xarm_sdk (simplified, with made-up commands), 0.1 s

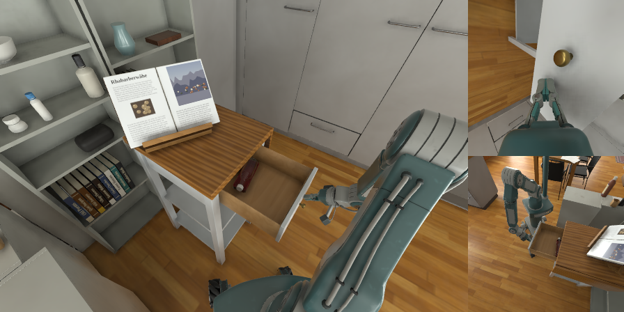R 394 -207 785, 49 50 -71, 30 67 68, 0. Camera 20 140 1483, 67 -10 -73, -15 -99 0
arm.set_servo_cartesian([394.4, -207.5, 785.4, 136.4, 10.4, 145.9])
arm.set_gripper_position(0)

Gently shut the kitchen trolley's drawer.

arm.set_servo_cartesian([421.5, -179.7, 785.7, 136.2, 10.4, 146.0])
